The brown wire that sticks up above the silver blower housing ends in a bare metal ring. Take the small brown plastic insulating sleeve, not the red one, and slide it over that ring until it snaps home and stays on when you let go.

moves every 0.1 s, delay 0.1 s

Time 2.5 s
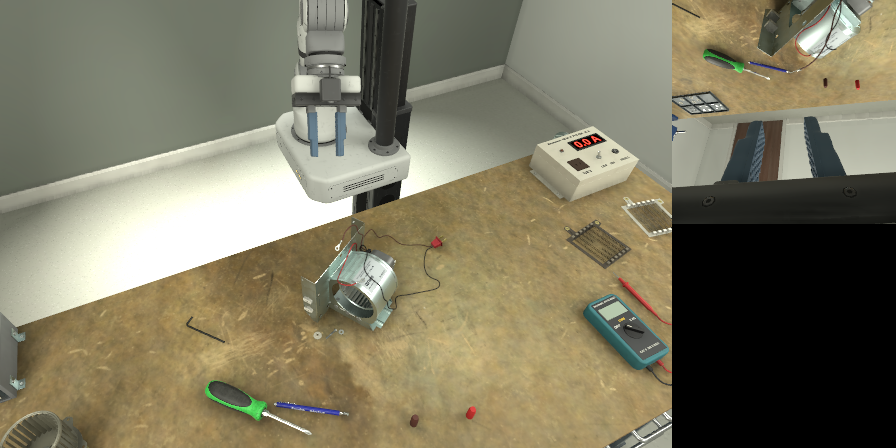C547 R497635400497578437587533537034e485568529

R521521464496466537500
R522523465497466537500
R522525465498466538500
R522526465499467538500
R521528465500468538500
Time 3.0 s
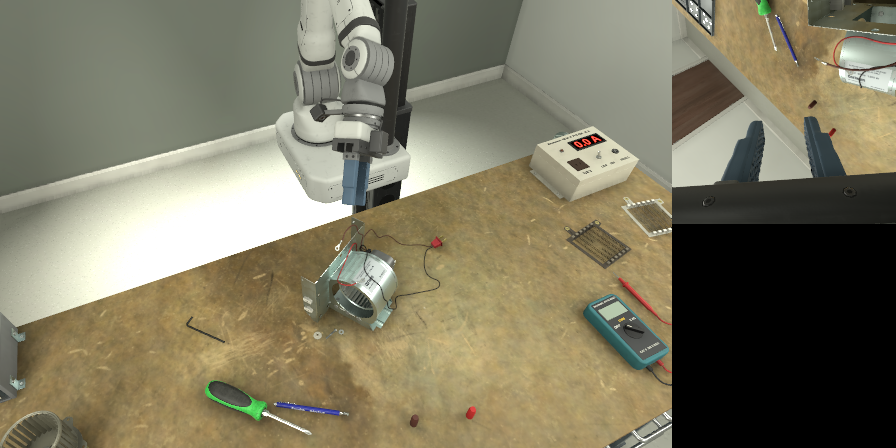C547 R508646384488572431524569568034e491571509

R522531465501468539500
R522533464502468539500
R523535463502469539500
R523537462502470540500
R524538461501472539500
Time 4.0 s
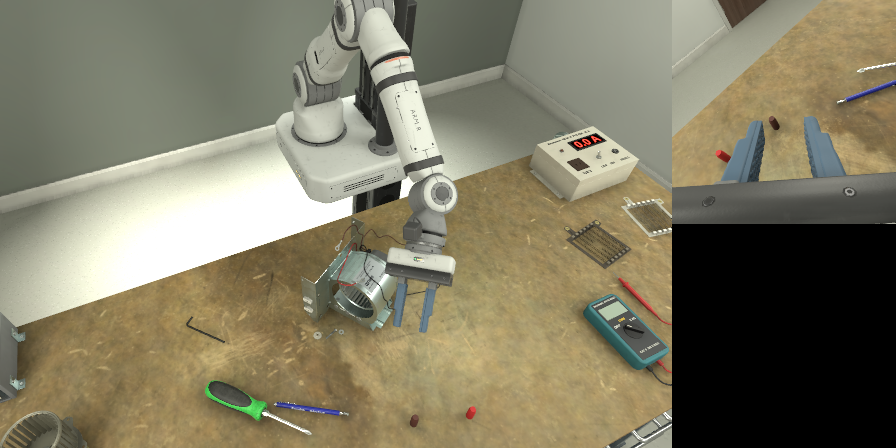C547 R532685345481554418404507527034e513599464

R515542467499495507500
R506539475500499503500
R500531483
R497522489
R498513494
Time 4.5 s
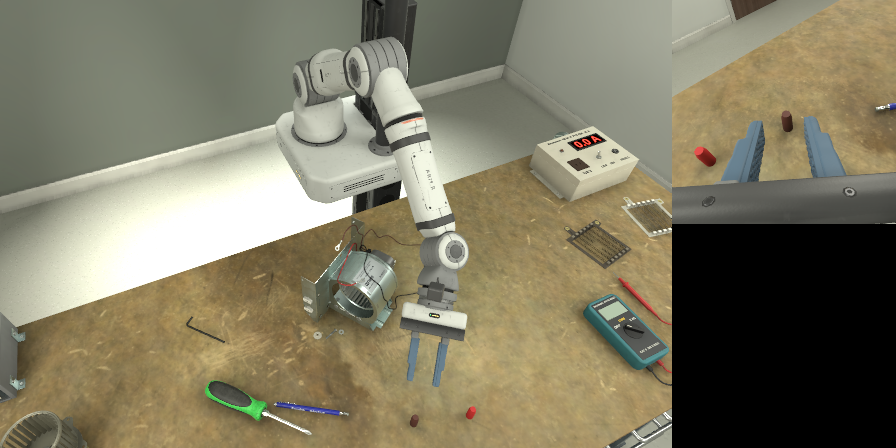C547 R535704334480553418403500523034e517617452

R499506498
hold
hold
R497506493499500500500
R495512485497499501500
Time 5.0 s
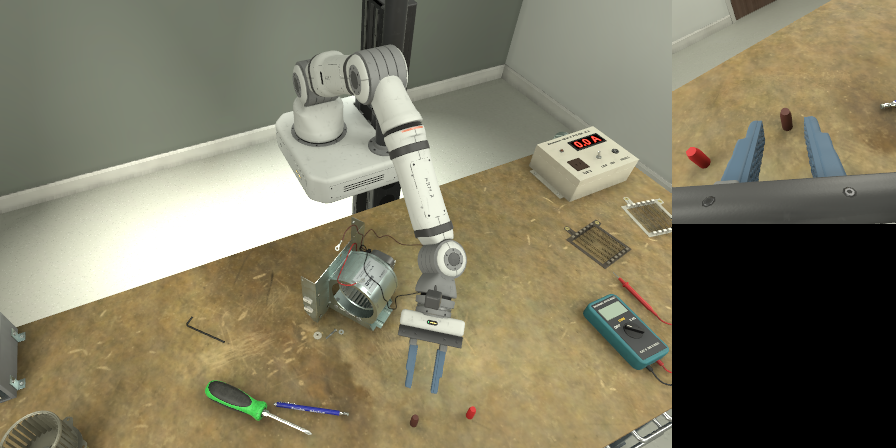C547 R535705333480552417403500523034e517619451

R494518480496498501500
R495518479496498501500
R495515482497499500500
R497511486
R499506493
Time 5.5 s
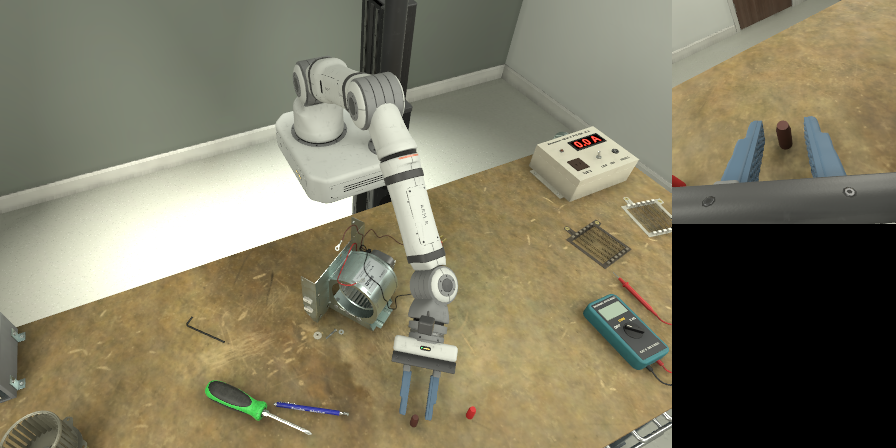C547 R532714323482548414402500521034e517630445

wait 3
R500499500
hold
R500499500
R500499500
hold
hold
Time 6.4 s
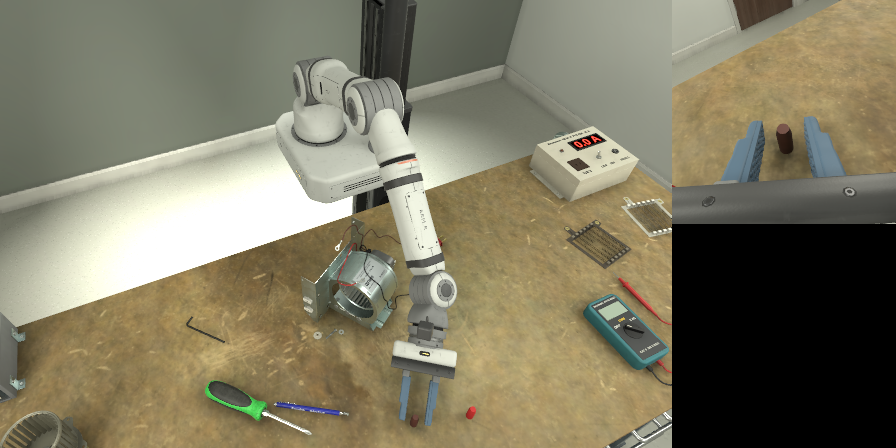C547 R532714323482548414402500521034e516631444

R500499500500500500476
hold
hold
hold
hold
hold
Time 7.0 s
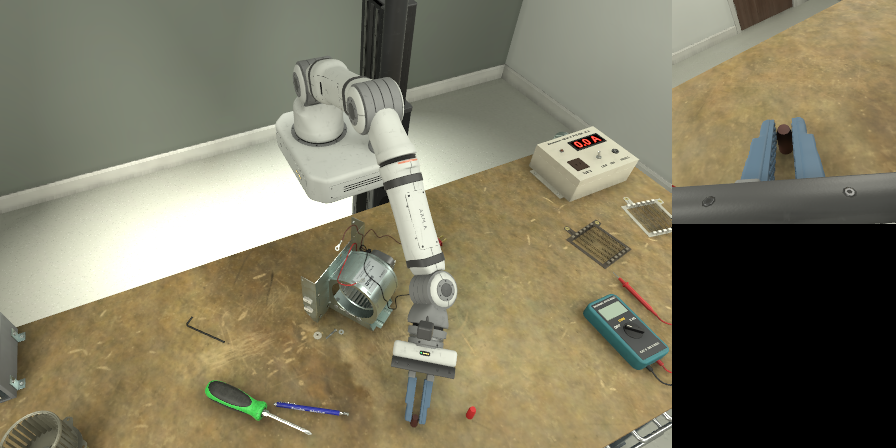C547 R532714323482548414402500521013e516631444

R499500500504500500500
R499499498510500499500
R498499497515500497500
R499499497517500496500
R500500497518500496500
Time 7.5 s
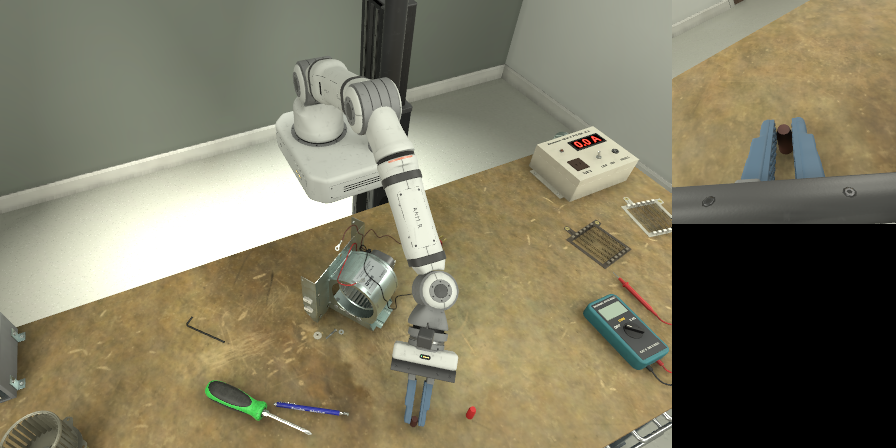C547 R532714322483563424402500522013e515631444

R501501498518500496500
R501502498519499495500
R500502498520499495500
R501502498519499495500
R502502500512499497500
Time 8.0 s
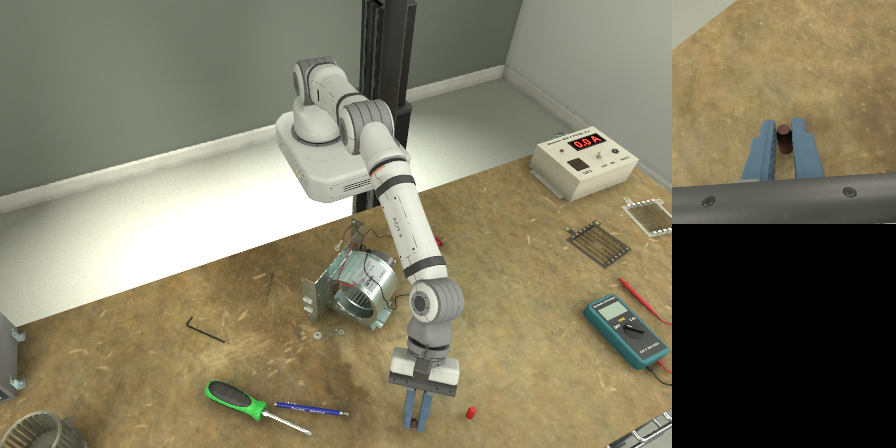C547 R531714320488585448402500522013e512645438

R502501500505499499500
hold
hold
R499500500500500500515
hold
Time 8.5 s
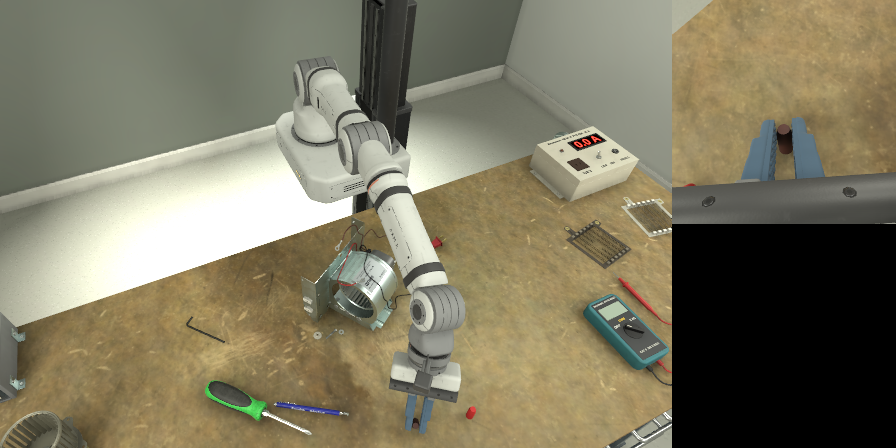C547 R532714320490587452402500521013e512650437

hold
hold
R500500499499500500500
R499500498494501501500
R499500498489501503500
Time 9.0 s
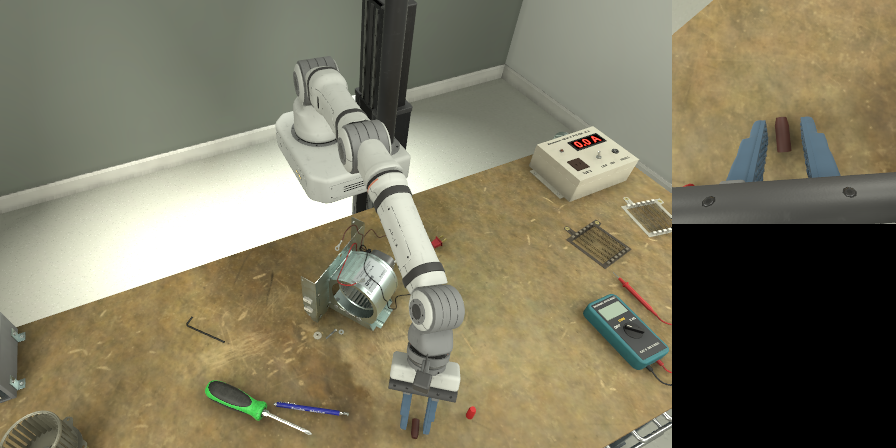C547 R531715320489586450402500522028e512648437

R500500498486500503500
R500500498486500503500
R499501498487500503500
R500500499490500502500
R501500500
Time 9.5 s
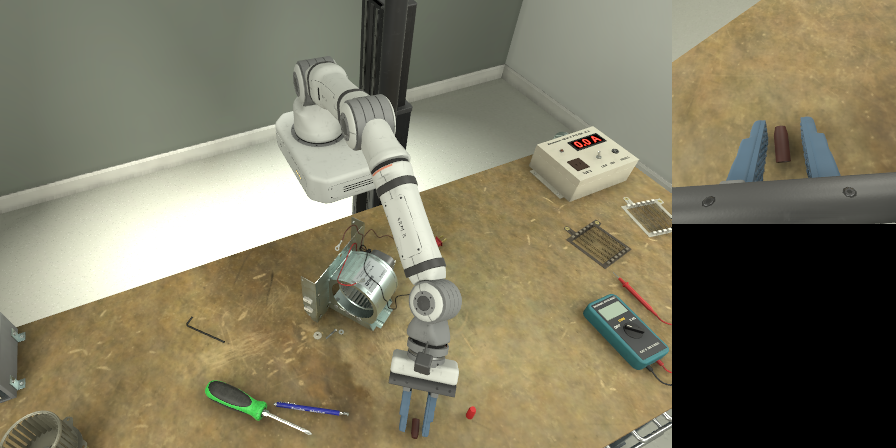C547 R532715319485572432402500521028e513637441

R500499500498500500500
hold
hold
hold
R501501501500499500500
R502502502
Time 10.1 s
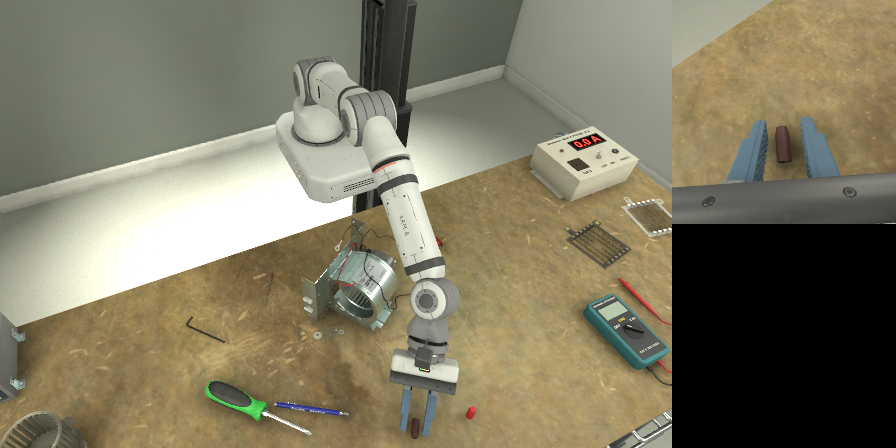C547 R532715319485571431402500521028e513636441

R502502503500498500500
R502502504
R501502502
R501502501
R500503500
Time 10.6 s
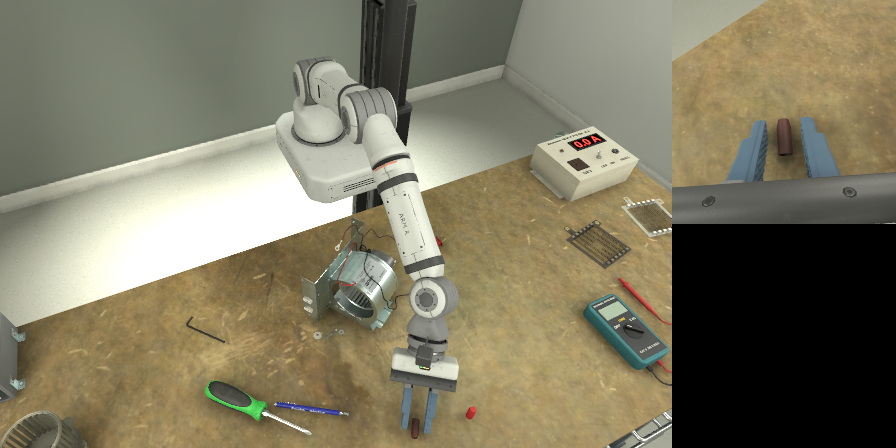C547 R533716320487571430402500519028e514635442

hold
R499502500
R500503500
R500503500
R500502500
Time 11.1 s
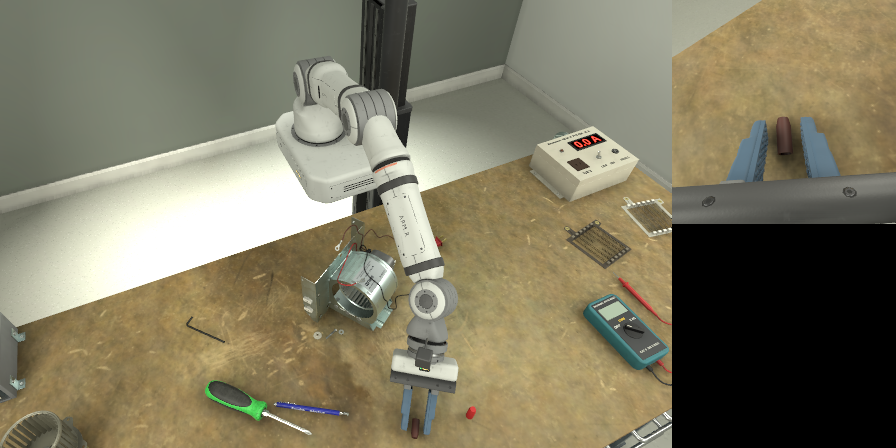C547 R533717320487571430402500519028e514636442

R500502500
R500503500
hold
R500502500
R500500500
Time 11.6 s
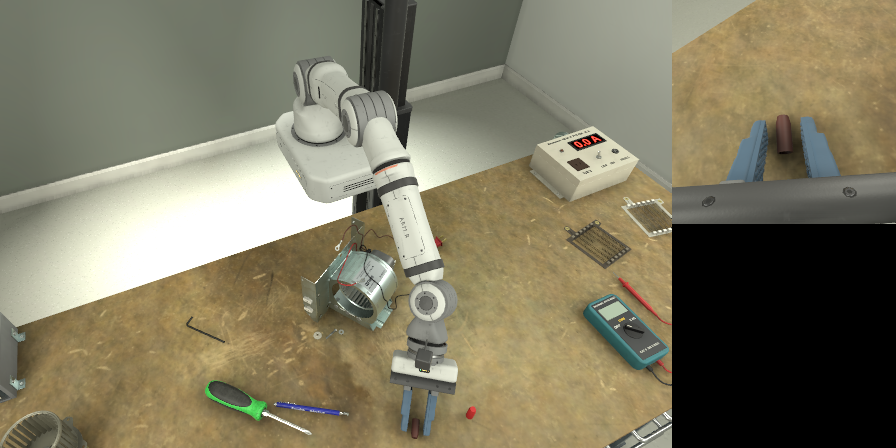C547 R533718320487571430402500519028e514636441

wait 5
R500500500500500500481
hold
hold
hold
hold
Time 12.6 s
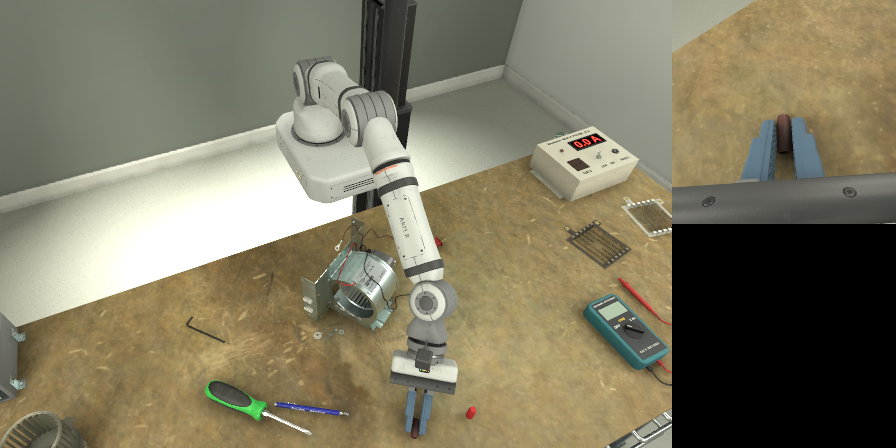C547 R533718320487571430402500519013e514636441

hold
R500494501
R500483501499500500506
R499469506498504496500
R498459515497514487500
R497458523496524478500
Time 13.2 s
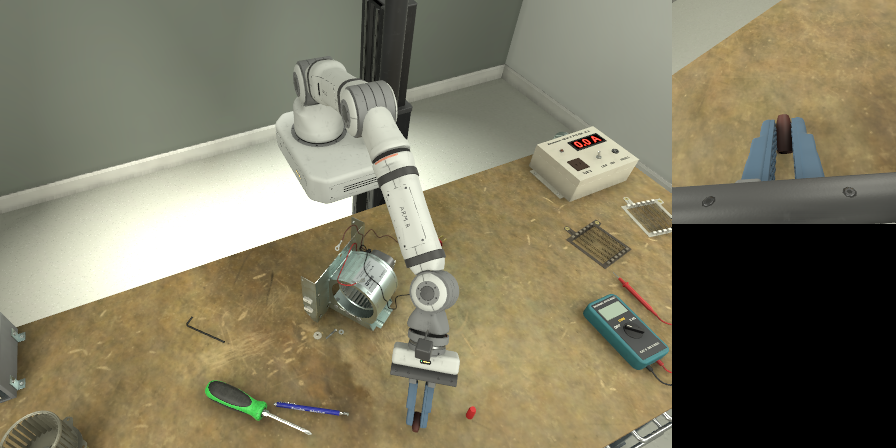C547 R532705324486570430406512531013e513627445

R497465527496532473500
R497475528496535471500
R497481528495537470500
R497484528494537471500
R497486528493537471500
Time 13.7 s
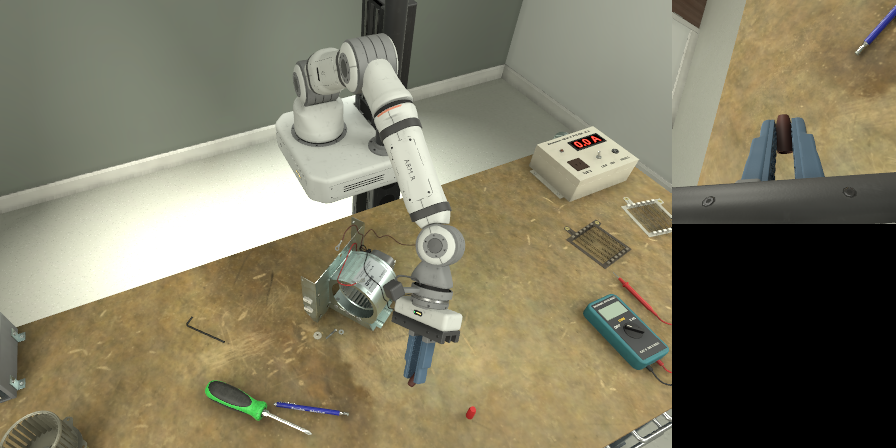C547 R531693338479572433457554572013e513611455

R497489527492537472500
R497490526491537472500
R496490525490538472500
R496490525490538472500
R497490526489537473500
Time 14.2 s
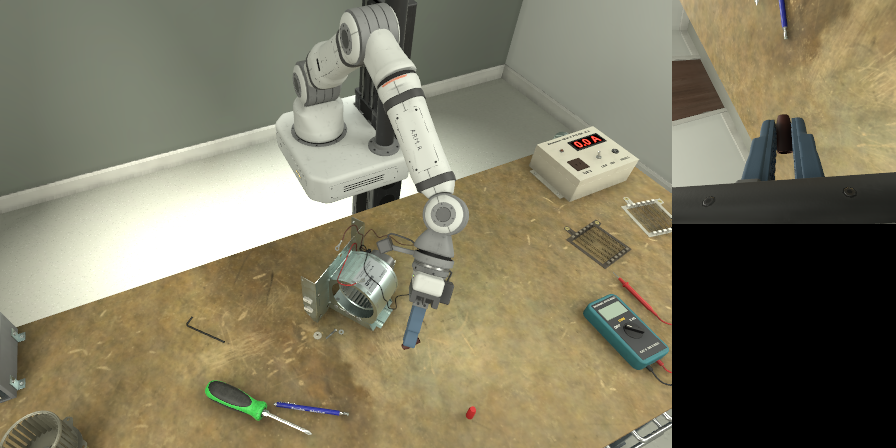C547 R529689350472572437528569567013e513601463

R497489526488537474500
R497489526486537474500
R496489526486537474500
R497490527485537474500
R496489527484536475500
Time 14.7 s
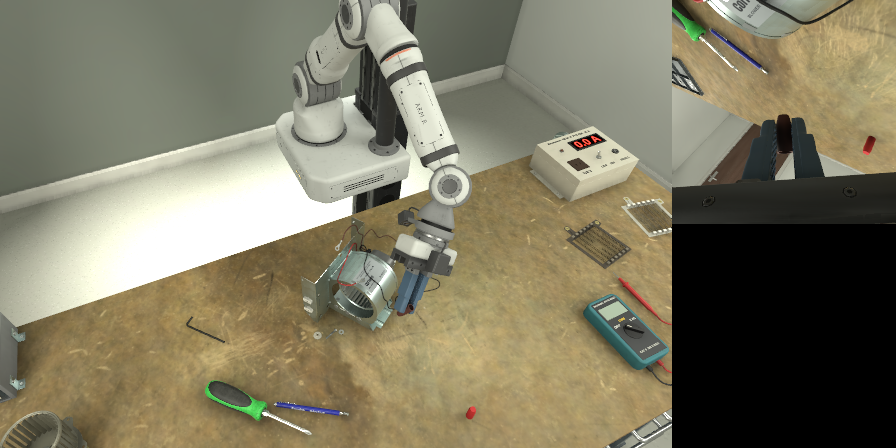C547 R527683363465572440584552512013e513593472

R496489529483536475500
R495488531483536475500
R493488535482535476500
R490488539482535477500
R485492540486529481500
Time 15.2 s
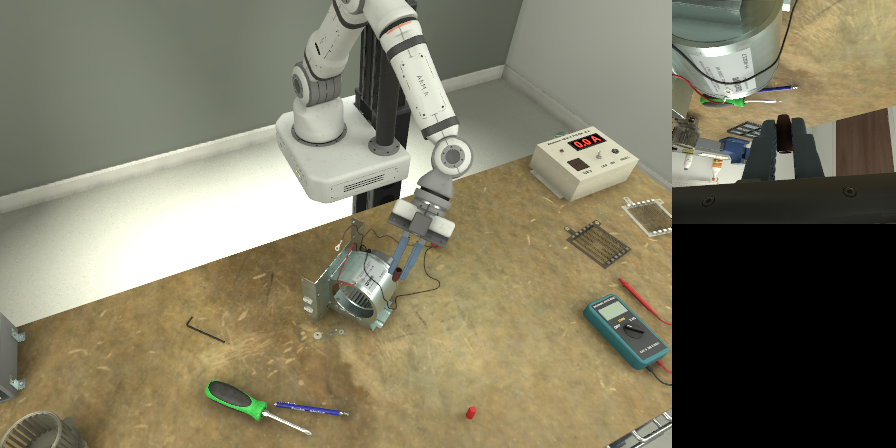C547 R524677380457569442585508447013e511585483

R478500533494518490500
R475508523501509498500
R478511513503504501500
R485508507503503502500
R493504503
